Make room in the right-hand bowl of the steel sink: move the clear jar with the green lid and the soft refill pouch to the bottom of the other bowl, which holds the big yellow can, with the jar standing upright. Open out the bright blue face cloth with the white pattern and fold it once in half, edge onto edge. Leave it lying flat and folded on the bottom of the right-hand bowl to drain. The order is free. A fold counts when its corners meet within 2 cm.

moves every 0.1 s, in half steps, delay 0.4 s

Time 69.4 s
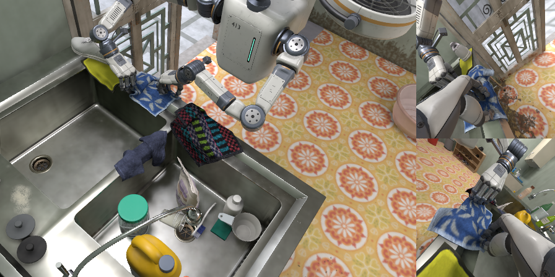C554 R452745489511599492578487439000t514541624i519555626m504553626r487547622l472549609e459676555 L494744484500600501578500438031t515476625i522430626m503430626r488430622l473428610e562706425

L455494455i500501500
L452502452
L455506454
L465516463
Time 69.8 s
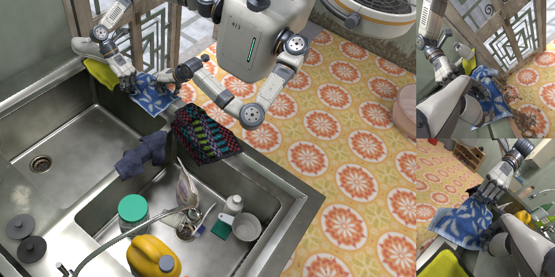C554 R452745489511599492578487439000t514541624i519555626m504553626r487547622l472549609e459676555 L489741480500600500579500438033t515477624i521429625m504429626r488429622l473428610e560703424

L476526474
L486526486
L494520493
L497512497
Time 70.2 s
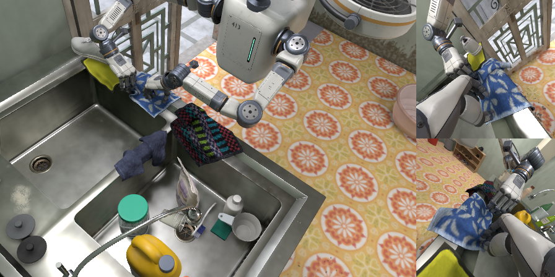C554 R452745489510599492578487439000t514541624i519555626m504553626r487547622l472549609e459676555 L480742470500600500578500438032t515476625i521430625m504429626r488429622l473428610e557701425

hold
L500500500
hold
hold
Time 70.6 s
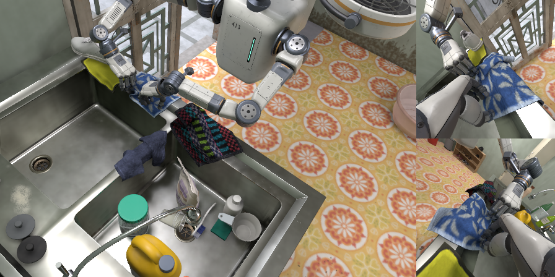C554 R452745489511599492578487439000t514541624i519555626m504553626r487547622l472549609e459676555 L478747468500600500578500438032t515476625i521430625m504429626r488429622l473428610e556702426

L499504502
L500508504
L500508504
L501508503
L499510502
L500512500
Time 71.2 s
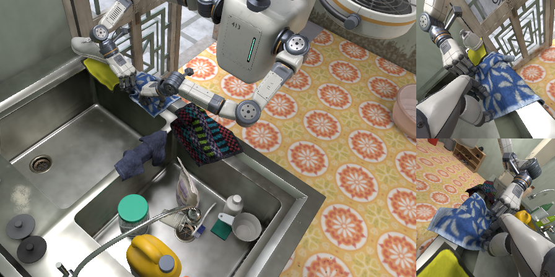C554 R452745489511599492578487439000t514541624i519555626m504553626r487547622l472549609e459676555 L478747468500600500579500438032t515476625i521430625m504429626r488429622l473428610e556703426

L500512500
L500512500
L500500500
Lm501500500
